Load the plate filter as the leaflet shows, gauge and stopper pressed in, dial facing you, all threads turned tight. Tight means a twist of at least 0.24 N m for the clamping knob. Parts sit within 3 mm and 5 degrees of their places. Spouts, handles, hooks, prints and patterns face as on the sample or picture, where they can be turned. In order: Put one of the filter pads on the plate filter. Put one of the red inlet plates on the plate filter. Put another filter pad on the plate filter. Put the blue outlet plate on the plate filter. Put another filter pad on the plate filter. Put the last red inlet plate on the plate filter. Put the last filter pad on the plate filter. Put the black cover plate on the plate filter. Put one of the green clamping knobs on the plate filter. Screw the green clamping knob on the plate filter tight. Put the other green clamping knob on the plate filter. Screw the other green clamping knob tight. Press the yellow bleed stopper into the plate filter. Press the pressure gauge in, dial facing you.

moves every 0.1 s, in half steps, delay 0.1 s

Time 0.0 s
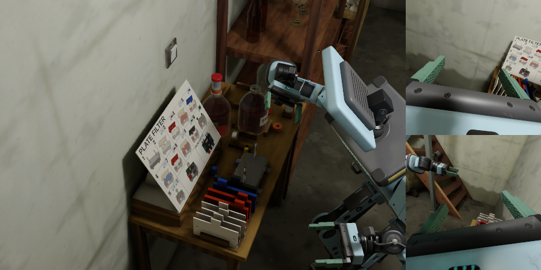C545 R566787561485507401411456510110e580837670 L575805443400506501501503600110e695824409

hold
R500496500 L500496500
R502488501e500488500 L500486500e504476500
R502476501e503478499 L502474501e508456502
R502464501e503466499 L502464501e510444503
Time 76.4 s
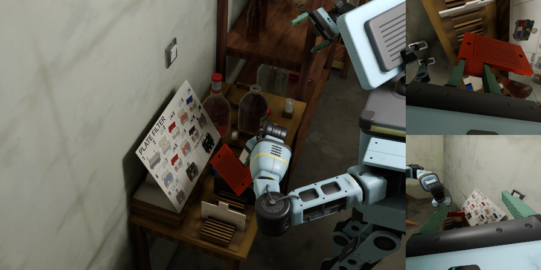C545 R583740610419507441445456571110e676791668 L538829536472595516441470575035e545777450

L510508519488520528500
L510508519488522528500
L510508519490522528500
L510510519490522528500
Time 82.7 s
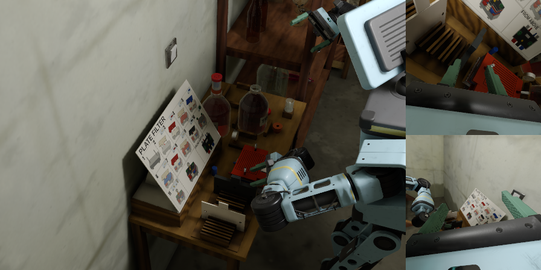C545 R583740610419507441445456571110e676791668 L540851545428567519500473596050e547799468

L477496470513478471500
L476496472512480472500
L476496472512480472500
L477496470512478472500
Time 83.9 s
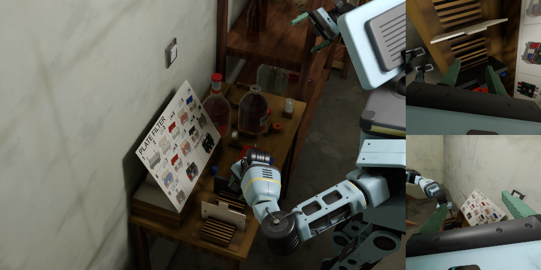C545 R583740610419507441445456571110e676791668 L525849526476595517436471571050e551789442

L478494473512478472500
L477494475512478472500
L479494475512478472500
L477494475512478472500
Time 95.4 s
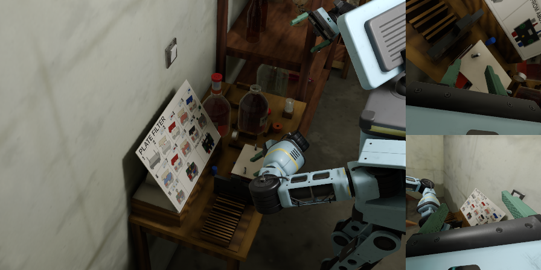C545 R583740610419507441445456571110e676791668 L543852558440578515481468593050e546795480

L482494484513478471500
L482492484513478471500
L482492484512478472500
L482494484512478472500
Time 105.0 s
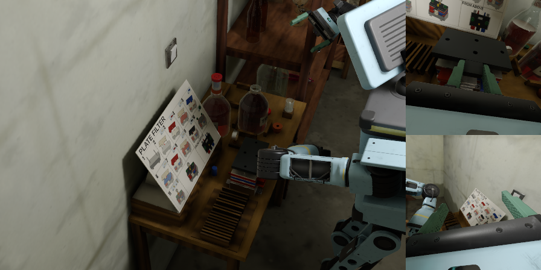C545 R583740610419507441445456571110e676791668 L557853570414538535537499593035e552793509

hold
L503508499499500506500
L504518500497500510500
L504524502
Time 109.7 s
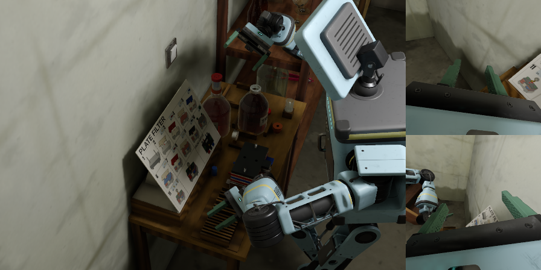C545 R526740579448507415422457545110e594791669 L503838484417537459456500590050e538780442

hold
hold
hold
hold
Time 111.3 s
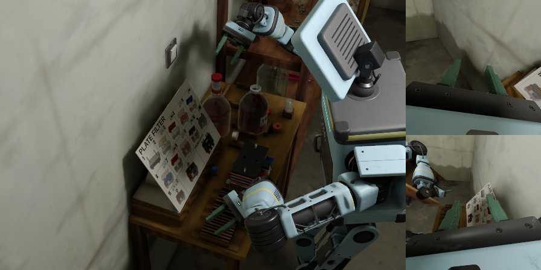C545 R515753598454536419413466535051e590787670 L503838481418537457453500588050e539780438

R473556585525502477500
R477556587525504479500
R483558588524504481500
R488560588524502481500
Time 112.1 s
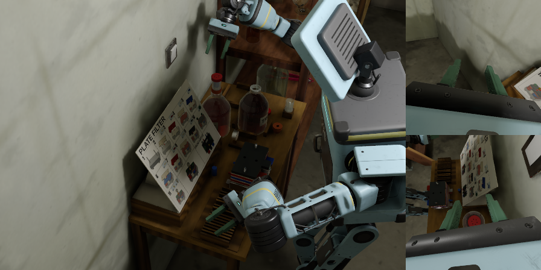C545 R508779636468572439406483529051e591781672 L503838481418537457453500588050e539780438

R499566583522504484500
R503570581522504484500
R507576573522504484500
R509582565522506484500
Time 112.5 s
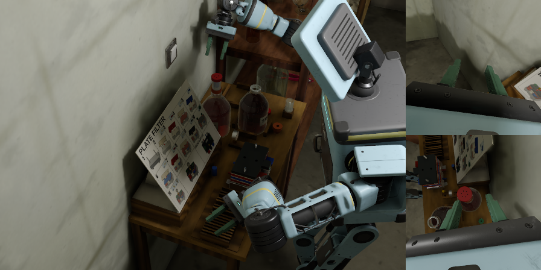C545 R509794654476584452405490530051e591780672 L503838481418537457453500588050e539780438

R511588556522506484500
R513592545521506486500
R515590532517506489500
R517582524515506492500
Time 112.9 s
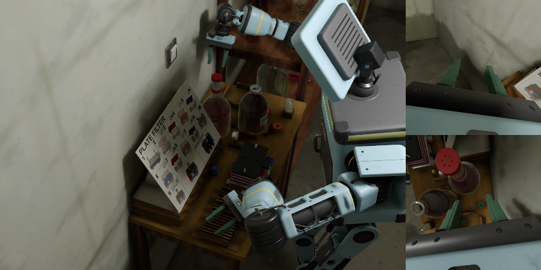C545 R511814665485593466406497533051e593782673 L503838481418537457453500588050e539780438

R514562516512504495500
R509538509508502497500
R503518504
hold
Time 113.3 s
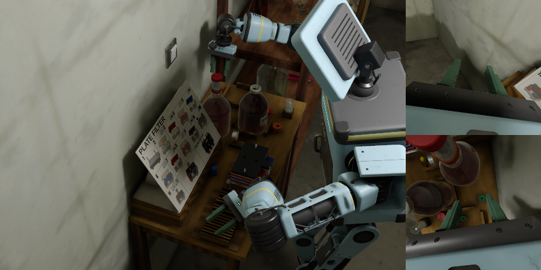C545 R514825669487596473407497535051e596784673 L503838481418537457453500588050e539780438

R500502500
hold
R500502500
R501512503503502499500
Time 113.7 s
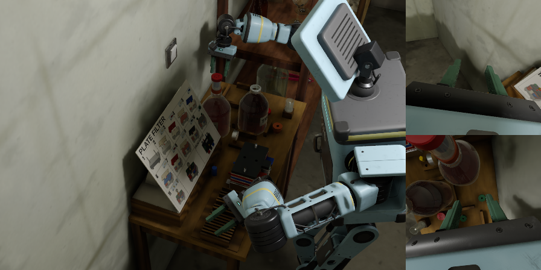C545 R514826669487596474407497535051e597785673 L503838481418537457453500588050e539780438

R499528506505502498500
R498552512509502496500
R498574517513502493500
R497588519515502492500
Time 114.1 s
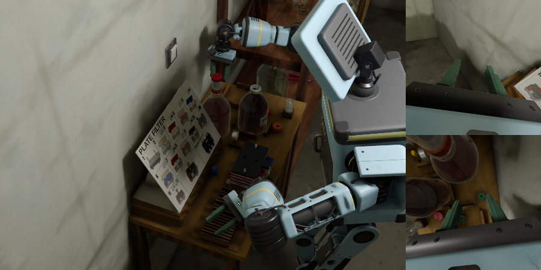C545 R514834671489597479407498537051e596786673 L503838481418537457453500588050e539780438

R498594521515502492500
R497594523517502493500
R495594522517504493500
R494590520515504492500
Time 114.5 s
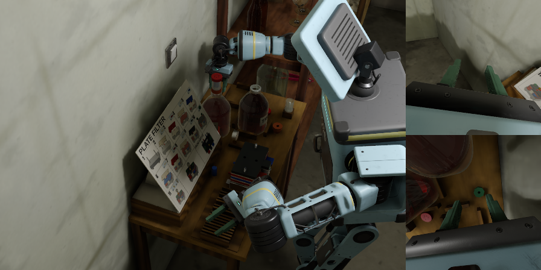C545 R513855675495599490408499538051e592793670 L503838481418537457453500588050e539780438

R493578517514502494500
R494554512511500497500
R495534509506500497500
R497516505
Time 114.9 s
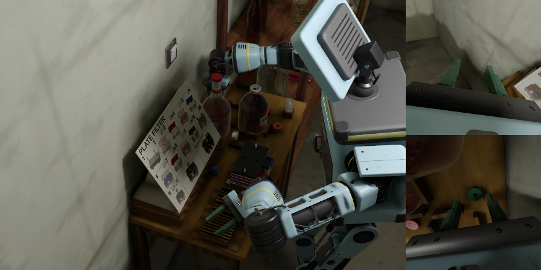C545 R511870679500600499408500540051e586799664 L503838481418537457453500588050e539780438

hold
hold
hold
R500508500
R499520502
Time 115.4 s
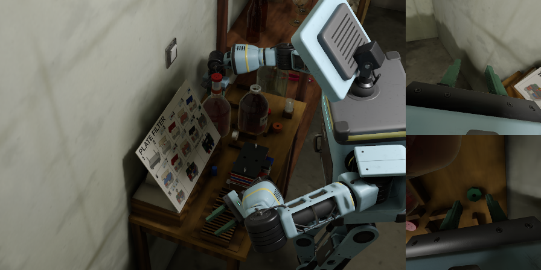C545 R511871679500600500408500540051e585800663 L503838481418537457453500588050e539780438

R499532502
R499540502502502501500
R500538500
R500532500
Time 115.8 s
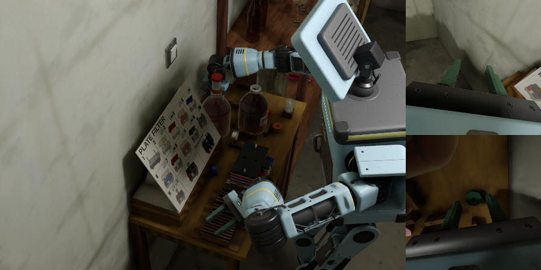C545 R511878680500600500409500541051e583803661 L503838481418537457453500588050e539780438

R502524501
R500516500
R500508500
hold
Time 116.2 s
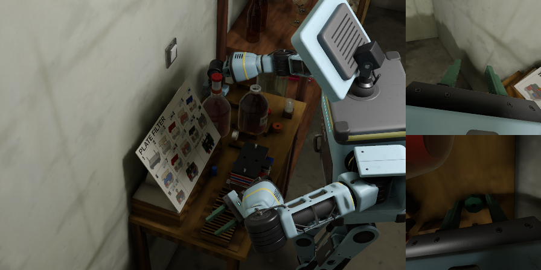C545 R511883680500600500409500541051e582805659 L503838481418537457453500588050e539780438

hold
R500498500500500500478
hold
R500500500
hold
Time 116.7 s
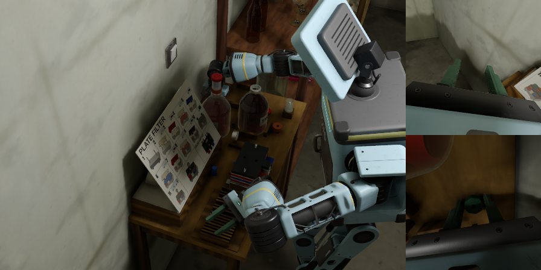C545 R511883679500600500409500541036e582805659 L503838481418537457453500588050e539780438

hold
hold
R500500500500500500490
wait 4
R500494500
R500482500
R500460500500498500500
R503440499498496499500
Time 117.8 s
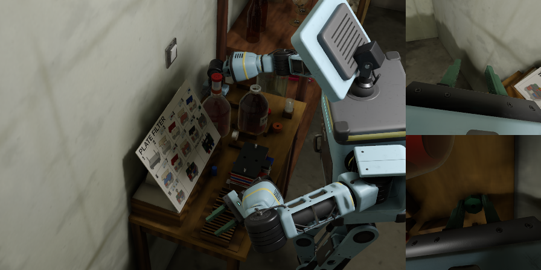C545 R511882679500600500409500541035e583804660 L503838481418537457453500588050e539780438

R512418499496492498500
R519404499495486497500
R524398497491478495500
R529398492490472493500
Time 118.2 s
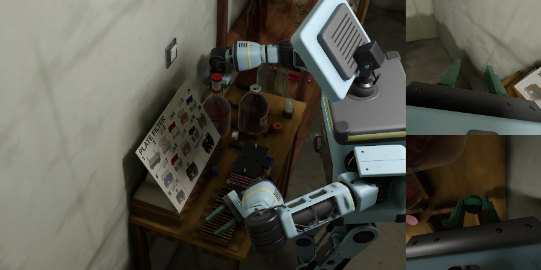C545 R513865679500600499406501535035e588797666 L503838481418537457453500588050e539780438

R528398485490468493500
R525400477492466494500
R526404464492466494500
R529410450494466495500
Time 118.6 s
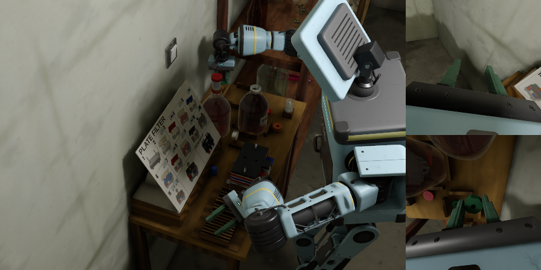C545 R519843676506600494401506512035e593788671 L503838481418537457453500588050e539780438

R532424435496466495500
R535436426497466496500
R537452416497468496500
R540464410498470499500
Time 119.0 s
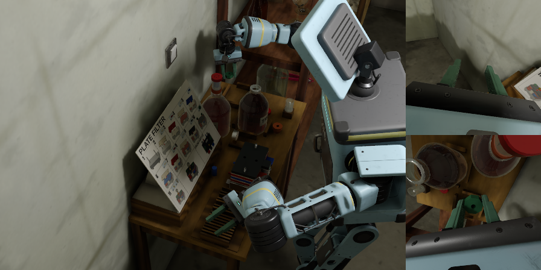C545 R526826663510599493401509486035e597782674 L503838481418537457453500588050e539780438

R539480403500470500500
R536496401499472502500
R531510399498472504500
R528520399498474504500
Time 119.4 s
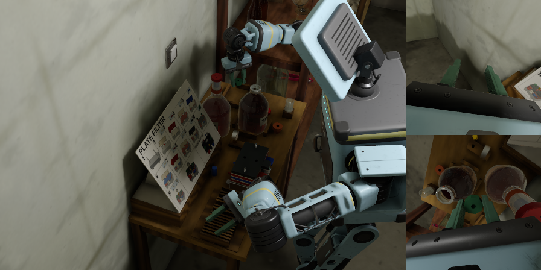C545 R534821643511599497407509464035e598782674 L503838481418537457453500588050e539780438

R527530401498474504500
R528538404499474506500
R529544407499474506500
R531548410499474506500
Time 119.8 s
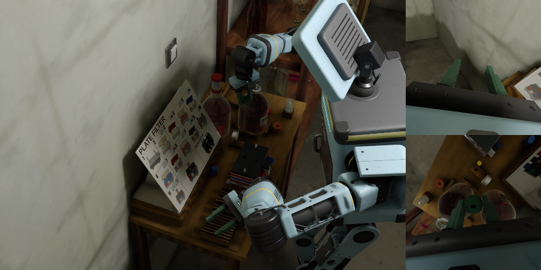C545 R540827621508600499416506446035e593788671 L503838481418537457453500588050e539780438

R530552412499474506500
R528552416499474506500
R527550419499476506500
R524546429499478506500
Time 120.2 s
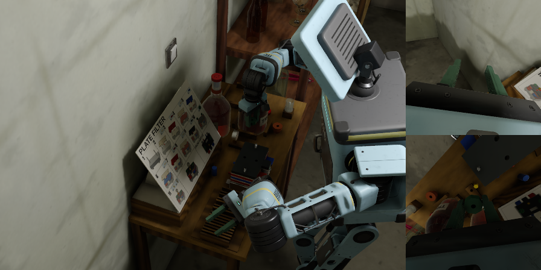C545 R546838602503600500428502431035e587798665 L503838481418537457453500588050e539780438

R518534448500484504500
R511520470501490503500
R505510487
hold
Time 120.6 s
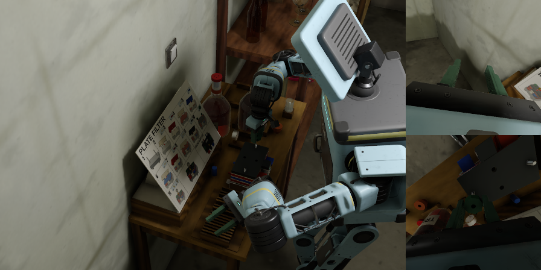C545 R550846590500600500437500422035e582806658 L503838481418537457453500588050e539780438

hold
hold
R498506504
R497514505
R498522508
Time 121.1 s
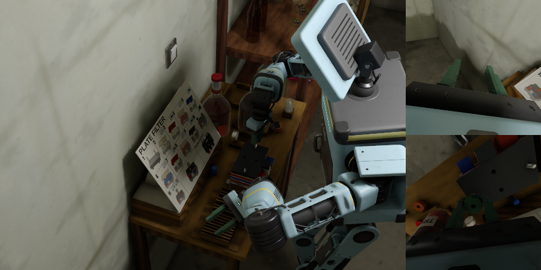C545 R550847590500600500437500422035e582806658 L503838481418537457453500588050e539780438

R498526508
R498526504
R499520502
R500516500
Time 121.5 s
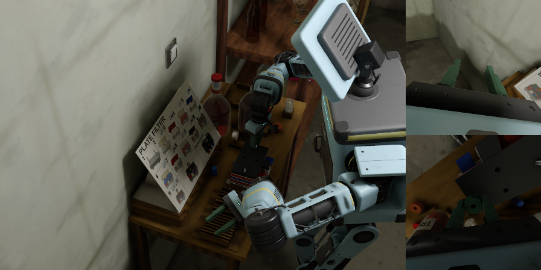C545 R549852591500600500437500422035e585807659 L503838481418537457453500588050e539780438

R499518502
R499516502
R499510502
hold
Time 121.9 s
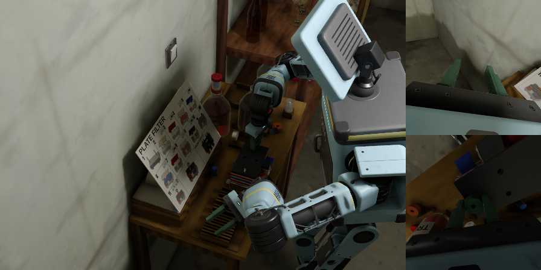C545 R550856591500600500437500422035e586808659 L503838481418537457453500588050e539780438

hold
R497504501500528500500
R497504501500560500500
R497504501500584500500
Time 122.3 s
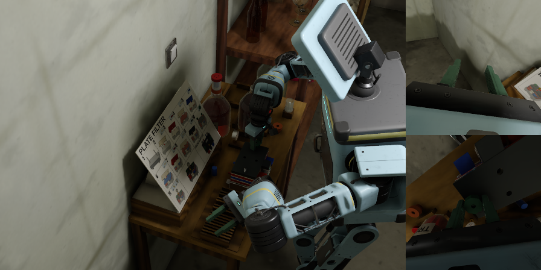C545 R550856591500600500431500427035e586809659 L503838481418537457453500588050e539780438

R497504501500600500500
R497504501500606500500
R499504502500608500500
R497502501500608500500e517532484
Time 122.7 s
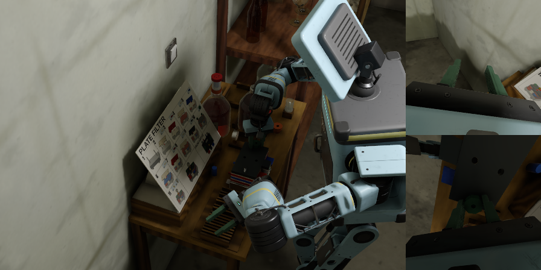C545 R550856591500600500401500489035e588813657 L503838481418537457453500588050e539780438

R497502501500606500500
R497502501500608500500
R497502501500610500500
R497502501500608500500
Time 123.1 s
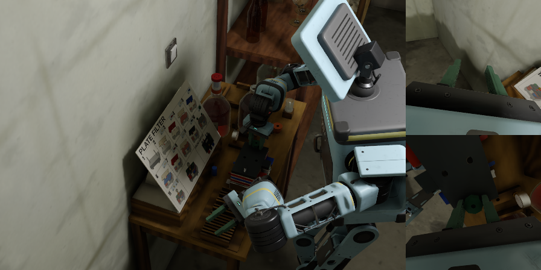C545 R550856591500600500423500563035e591819653 L503838481418537457453500588050e539780438

R497502501500606500500
R497502501500606500500e510520485
R497502501500604500500e504508493
R497502501500604500500e502504496
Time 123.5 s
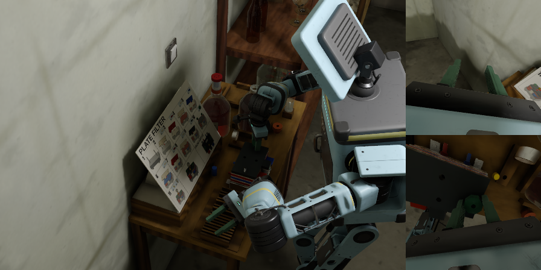C545 R550856591500600500491500600035e594825649 L503838481418537457453500588050e539780438

R498500499500604500500e498500499
R498500499500602500500e496496503
R498500499500602500500e502502496
R498500499500602500500e502502496
